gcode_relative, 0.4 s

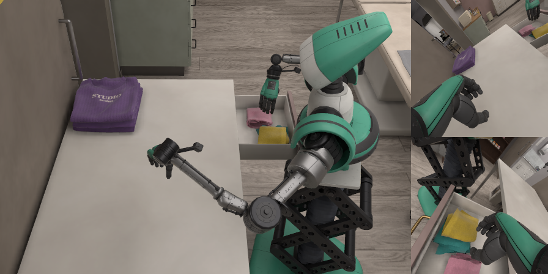R 258 -386 825, 0 -9 -100, 1 100 -9, 40, tips 15 19 124, 21 74 126, 4 74 126, -12 75 122, -27 77 109. L 528 301 1025, 2 -4 -100, -51 86 -4, 40, tips 15 -19 124, 21 -74 125, 4 -75 125, -12 -75 121, -27 -76 110. Base. Camera 134 1310 2139, 19 -72 -67, -97 -26 1

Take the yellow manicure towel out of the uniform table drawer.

T1 G91 G1 X5.3 Y16.9 Z-38.3 A-1.4 B-0.2 C9.4 S39.8
T2 G91 G1 X0.0 Y0.0 Z0.0 A0.0 B0.0 C0.0 S40.4
